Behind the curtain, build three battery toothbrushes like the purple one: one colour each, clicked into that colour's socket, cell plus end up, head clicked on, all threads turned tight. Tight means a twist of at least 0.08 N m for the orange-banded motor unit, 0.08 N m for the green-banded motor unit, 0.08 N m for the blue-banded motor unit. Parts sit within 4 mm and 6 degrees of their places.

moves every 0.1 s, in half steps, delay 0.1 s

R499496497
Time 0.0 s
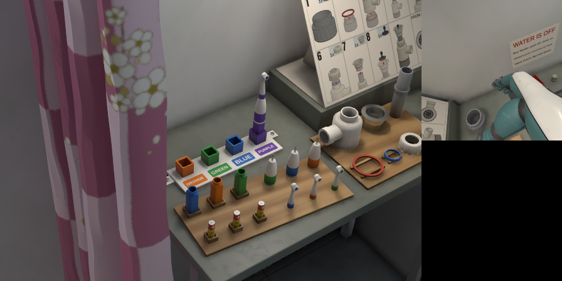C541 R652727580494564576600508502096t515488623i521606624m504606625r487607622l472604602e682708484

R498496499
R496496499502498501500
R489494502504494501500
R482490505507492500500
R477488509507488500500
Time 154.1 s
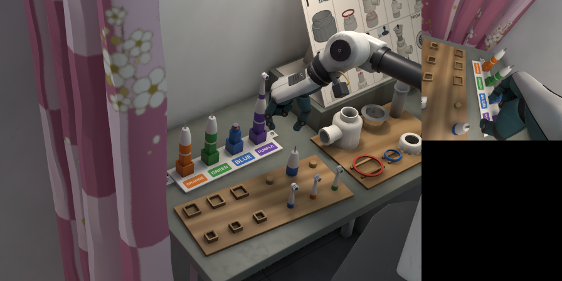C541 R547745541499600501400499502023t515520624i515573625m507543574r490540566l479539559e635697501

R529540493498486499500
R511524495
hold
hold
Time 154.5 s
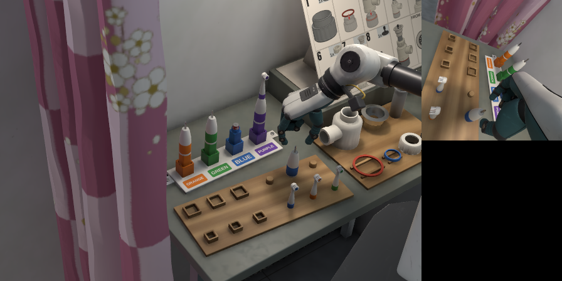C541 R553752540499600500400499494023t515520624i515573625m507543574r490540566l479539559e639697499

hold
R498514499
R496534499501500498500
R496542499
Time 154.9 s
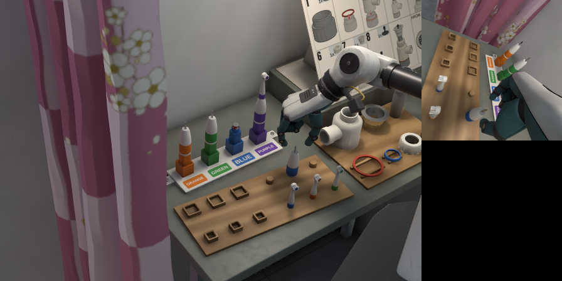C541 R553754540500600500400500494023t515520624i515573625m507543574r490540566l479539559e639698499

R497538498
R499532497
R499524497
R499512497
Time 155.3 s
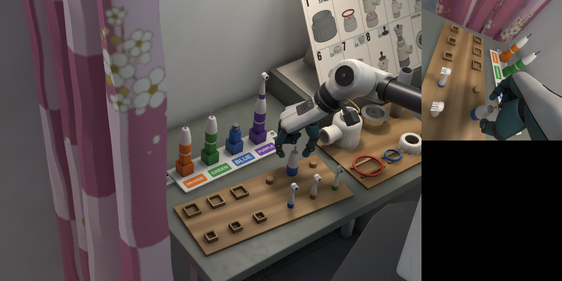C541 R553762541500600500400500494023t515520624i515573625m507543574r490540566l479539559e635703496

hold
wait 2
Rt500504500i500496500
hold
Ri500496500
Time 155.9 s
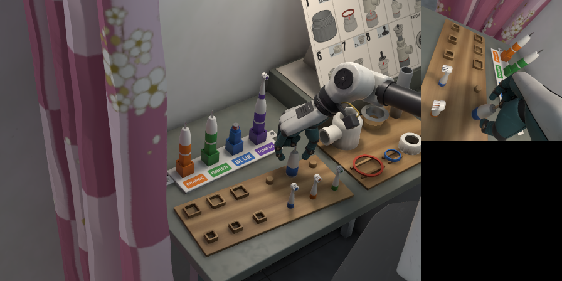C541 R553764540500600500400500494022t515521624i515572625m507543574r490540566l479539559e635704495

Rt500503500i500496500
Ri500496500
Rt500503500i500496500
Rt500503500i500496500
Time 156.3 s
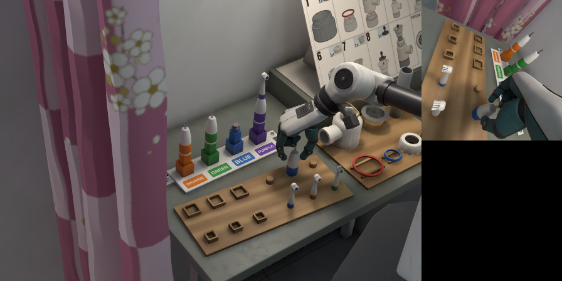C541 R553764540500600500400500494015t515525624i515567625m507543574r490540566l479539559e635704495

Rt500503500i500496500
Rt500503500i500496500
Rt500503500i500496500
Rt500499500i500499500
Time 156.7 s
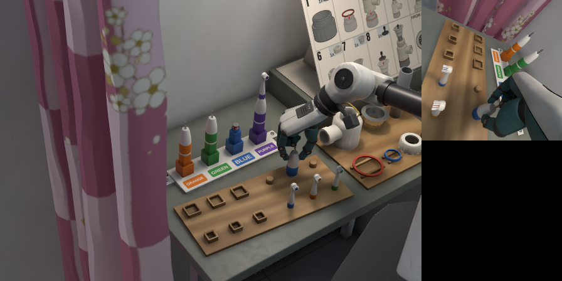C541 R553763540500600500400500494010t515528624i515562625m507543574r490540566l479539559e635704495

Rt500503499i500496499r500500499
Rt501508498i501492497m500500497r500500497l500500498
Rt501512497i502490496
R498490499m500500497r500500497l501500497
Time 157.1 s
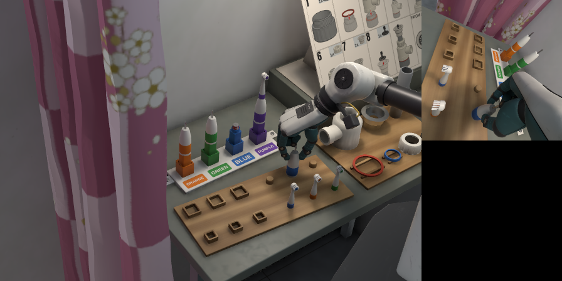C541 R553764540500600500400500494009t515528624i516560625m507543572r490540565l479539558e635703495

R498474499i501491497m500500497r500500497
R494456501500498500500i501491498m500500497r500500497l501501498
R486444503500496500500m500500497r500500497l500500498
R470438509500494500500m500500497r500500497l500500498
